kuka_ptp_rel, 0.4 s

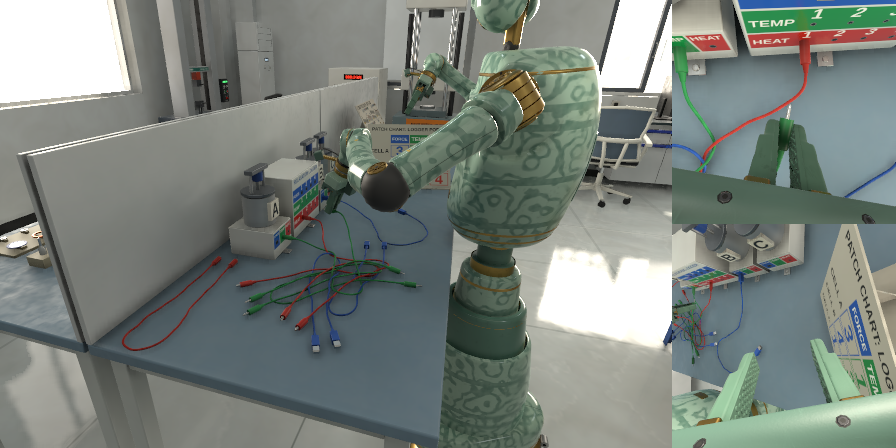R joints -15 68 51 106 -111 121 141, 353 -458 314, 35 55 -75, 26 -83 -49, 50. L joints 58 43 -69 118 77 -99 83, 462 154 103, 37 -11 -92, -28 -96 1, 12. Torso joints 385. Base. Camera 122 1119 499, 29 -87 -40, -95 -32 1

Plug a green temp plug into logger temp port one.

R: PTP_REL {A1 0.04, A2 0.01, A3 -0.02, A4 0.08, A5 0.00, A6 -0.02, A7 0.10}
L: PTP_REL {A1 3.10, A2 -9.90, A3 -2.07, A4 -7.06, A5 -1.60, A6 -8.88, A7 19.75}
L: GRIP(0.0)
